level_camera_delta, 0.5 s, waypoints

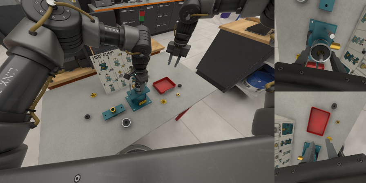R 221 351 486, 0 100 0, 87 0 -50, 31. L 12 438 380, 0 100 0, -50 0 87, 56. Base. Head -6 53. Camera 607, 0 79 61, 100 0 0

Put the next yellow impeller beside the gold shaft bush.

R471489485 L490425496500500500490 B500500500
